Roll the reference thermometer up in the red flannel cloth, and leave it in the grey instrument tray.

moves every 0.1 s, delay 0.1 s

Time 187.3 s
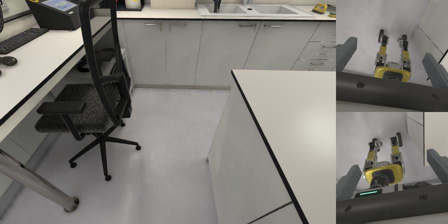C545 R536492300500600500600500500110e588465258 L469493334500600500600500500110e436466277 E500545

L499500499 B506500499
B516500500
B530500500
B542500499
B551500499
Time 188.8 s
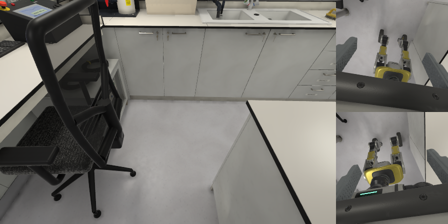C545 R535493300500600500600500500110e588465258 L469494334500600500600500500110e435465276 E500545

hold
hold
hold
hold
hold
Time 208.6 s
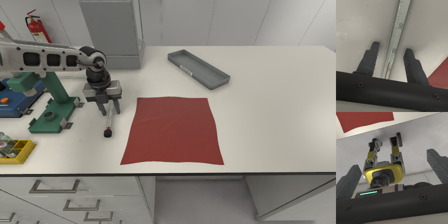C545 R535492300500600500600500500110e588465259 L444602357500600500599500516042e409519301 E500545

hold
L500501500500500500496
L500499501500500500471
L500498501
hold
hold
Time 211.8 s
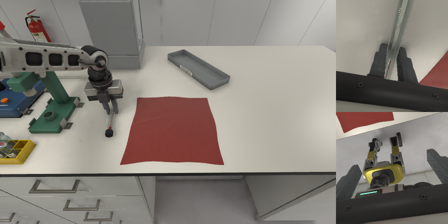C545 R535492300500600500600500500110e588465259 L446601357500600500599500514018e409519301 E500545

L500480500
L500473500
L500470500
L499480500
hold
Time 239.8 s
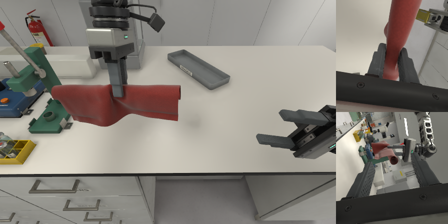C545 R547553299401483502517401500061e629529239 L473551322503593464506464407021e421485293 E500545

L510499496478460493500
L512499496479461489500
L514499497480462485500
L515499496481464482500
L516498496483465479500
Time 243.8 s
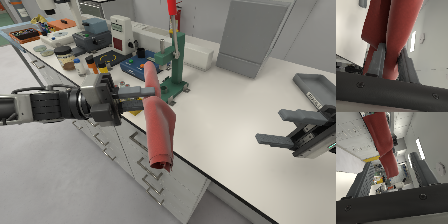C545 R547553299401483501517401500061e628530243 L492549317599497510497400500021e378529271 E500545

B500500570
B500500565
B500500557
B500500546
B500500534
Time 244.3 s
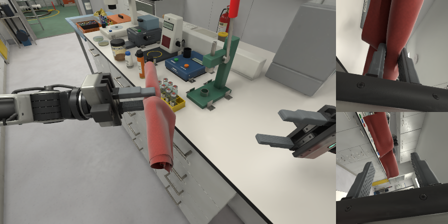C545 R547553299401483501517401500061e629530242 L492549317599497510497400500021e379529273 E500545

B500500520
R501500500
L501499500
hold
L501500500
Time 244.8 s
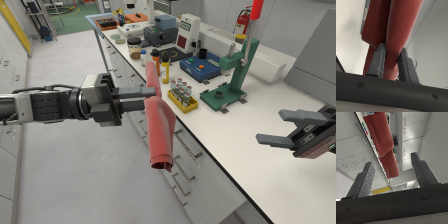C545 R547553299401483501517401500061e629530240 L492549317599497510497400500021e380529275 E500545

hold
L500500500
hold
hold
hold
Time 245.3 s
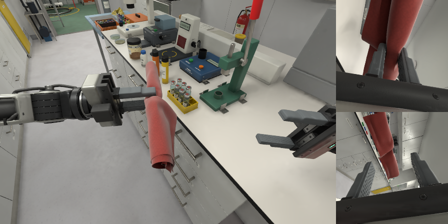C545 R547553299401483502517401500061e629530240 L493549317599497510497400500021e380529275 E500545

R496500507500501500500 L500500508
R490500515 L500500516
R481500522499502500500 L501500519
R472499525498503500500 L500500519
R467498525499504500500 L500500518
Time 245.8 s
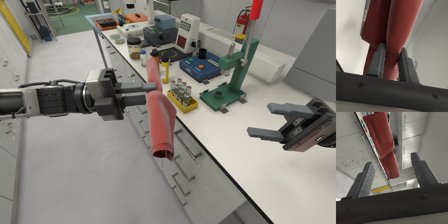C545 R541553306402483504517401500061e627537246 L493549324599497510497400500021e383528279 E500545

R465498525499504500500 L500500517
R464498523498505500500 L500500511
R462497521499505499500
R460496517499505499500
R458496513499506500500
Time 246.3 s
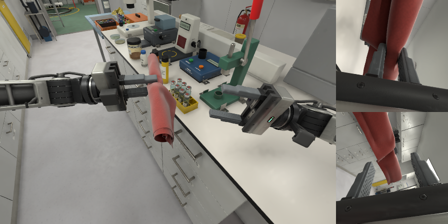C545 R521551319402484512517401501061e621549261 L493549329599497510497400500021e385528281 E500545

R457497508499506500500
R457497504499505500500
R461497501499504500500
R466498498499503499500
R473499496
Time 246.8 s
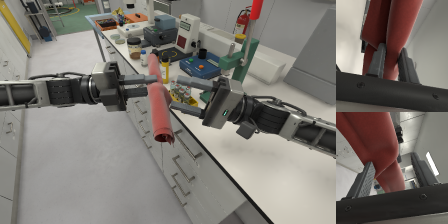C545 R498549322403484520517401501061e611558272 L493549329599497510497400500021e385528281 E500545

R481500496500501500479
R489500498
R495500500500500500460
R498500501
R499500501500500500490
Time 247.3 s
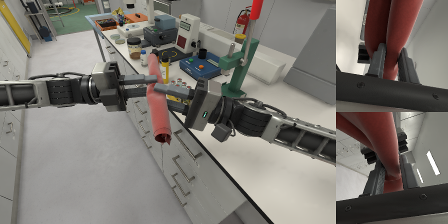C545 R491549321404484521517401501022e608560275 L493549330599497510497400499021e385528281 E500545

R498500501
R497500500 L501499499
R498500500
hold
hold
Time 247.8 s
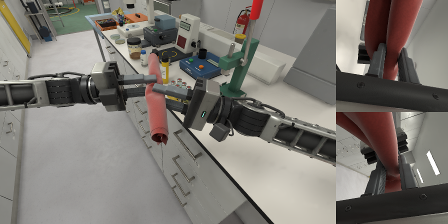C545 R490549321404484522517401501022e607560276 L492549330599497510497400499021e384528281 E500545

hold
hold
hold
hold
hold
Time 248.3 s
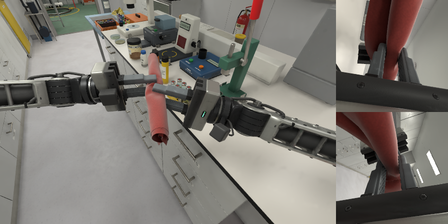C545 R490549321404484522517401501022e607560276 L492549330599497510497400499021e384528281 E500545

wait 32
E497500
E480498
E449494
E415490
E389488
E377487
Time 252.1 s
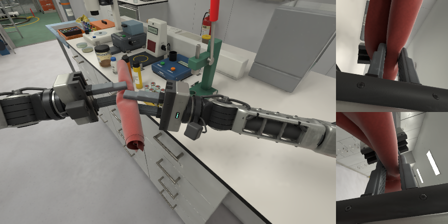C543 R464550314402484492516401506022e589561306 L464550323592497540497400499021e375528244 E483543

E383487
E405489
E440493
hold
hold
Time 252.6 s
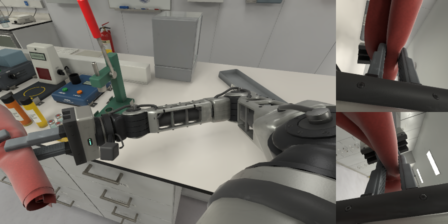C540 R431551289416484448511401513022e546562338 L426551296564497577498400497021e383529186 E456540

hold
hold
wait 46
L501500499500500500534
L499500496
L491499486
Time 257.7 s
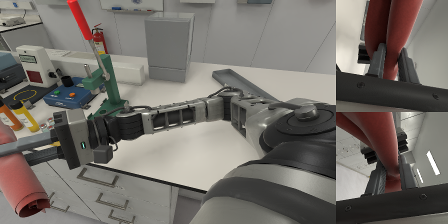C540 R430551288417484447511401513022e545562338 L426551295563497578498400497051e384529184 E455540

R501499500501500499500 L481499474
R507499505504501497500 L476497461
R515500512508501494500 L476494454
R523501519512502490500 L482491455
R529501524514503488500 L488489459
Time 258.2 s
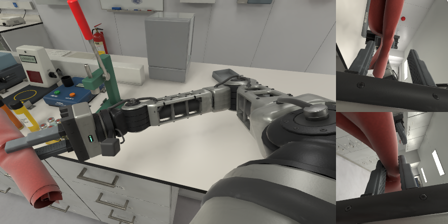C540 R436551293415498448502400501022e552548343 L414548274563497578498400497055e390527164 E455540

R532500527514503488500 L493490468
R532500527513503488500e536452493 L497492477
R533501528513503487500e537466485 L498494485
R537502532514503486500e540481480 L499497492
R541502536515504484500
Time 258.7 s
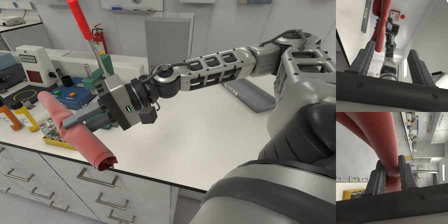C540 R455551308415531457478405476022e573526337 L412544263563497578498400498055e396528153 E455540

R544503537515504484500
R544503538515504484500
R544503539514505485500
R545503539514505485500
R546503539513504485500
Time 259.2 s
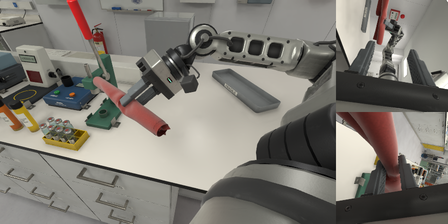C540 R479552329425562477450425457022e589530325 L412544263563497578498400497055e396528153 E455540

R547503539512504485500
R547503540512504485500
R547503540511504485500
R547503540510505485500
R548504541510505486500e505505493
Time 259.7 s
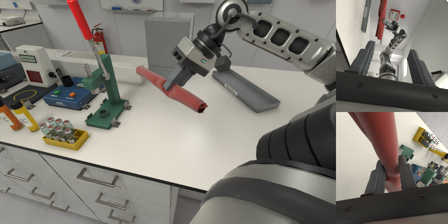C540 R505554350444583498430451449022e595533318 L412544263563497578498400497055e396528153 E455540

R548504541510504486500e504505495
R548504541510504485500e501502498
R549505541509505485500
R549505541509505486500
R549507541508504486500
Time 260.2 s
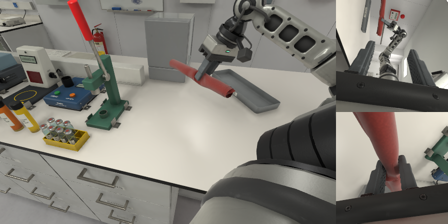C540 R531557372467593516416479450022e596535316 L412545263563497578498400497055e396528153 E455540

R549507541508504486500
R549508541508505486500e498499503
R549508541507505487500
R549509541507504487500
R549511541507504486500
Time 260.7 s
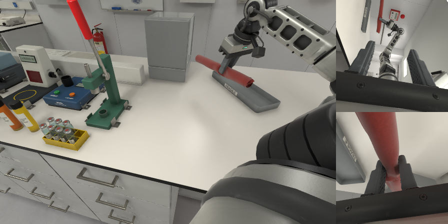C540 R558562394492595530410506456022e596533318 L412544263563497578498400498055e396528153 E455540

R548513541507505486500
R547515540506505487500
R546517539506504487500
R542520536505503488500
R536521530504503489500
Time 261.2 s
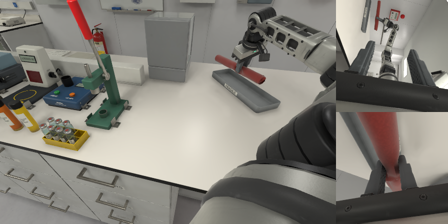C540 R583571415516591539411531466022e591530323 L412544263563497578498400497055e396528153 E455540

R528520525504502490500
R520519518503501492500
R513515512502501495500
R506508506
hold
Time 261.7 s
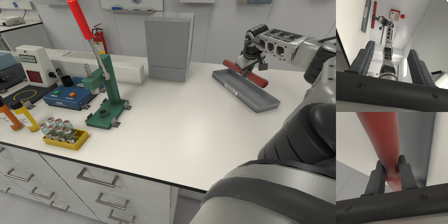C540 R593580423528586542414542470022e586529328 L412544263563497578498400498055e396528152 E455540

hold
hold
R499510497
R498521494
R499526496501501500500
R501527499
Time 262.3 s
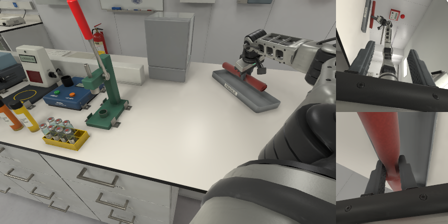C540 R593586421528586542414542471022e587529327 L412544263563497578498400497055e396528153 E455540

R504527501
R507525502
R510517503
R511510503500500500520
R509503503
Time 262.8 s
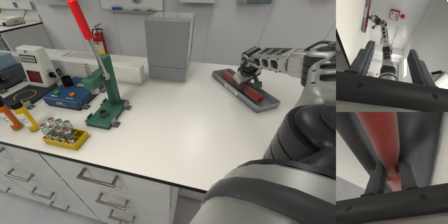C540 R597598422528586542414542471025e583531330 L412544263563497578498400498055e396528153 E455540

R505500502
R503500501
R502500500
hold
hold
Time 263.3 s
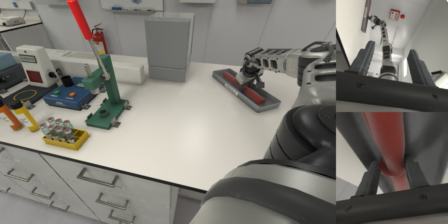C540 R599598423528586542414542471042e583531331 L412544263563497578498400497055e396528153 E455540

hold
R497491496
R494479491
R491467486499500500500
R490459483499500501505
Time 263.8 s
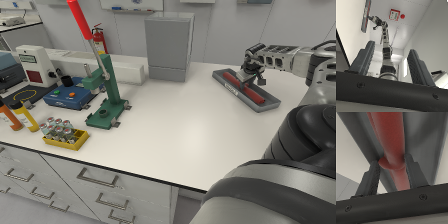C540 R596590419528586542414542471042e588530326 L412544263563497578498400497055e396528153 E455540

R490455481498500502500
R491456479496500502510
R491459476494499503500
R491464474493499504506e505503492
R492471475493499504500e503505495
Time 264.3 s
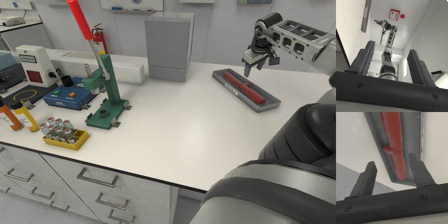C540 R591567407524590536412536467060e595530318 L412544263563497578498400497055e396528153 E455540

R494479479494500504500
R496490488
R498498496498500501500
R500500500
hold
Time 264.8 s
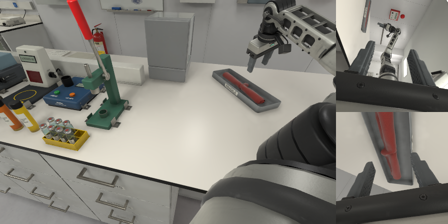C540 R590561401520593530411530465060e596530317 L412544263563497578498400497055e396528153 E455540

hold
hold
hold
hold
hold
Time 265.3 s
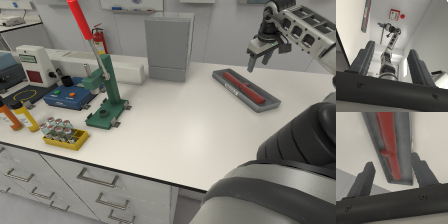C540 R590561401520593530411530465060e596530318 L412544263563497578498400497055e396528153 E455540

hold
hold
hold
hold
hold
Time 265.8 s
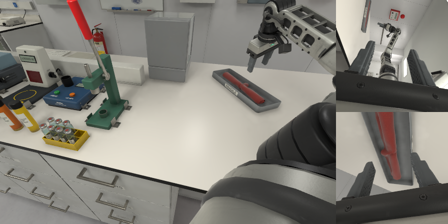C540 R590561401520593530411530465060e596530318 L412544263563497578498400497055e396528153 E455540

done
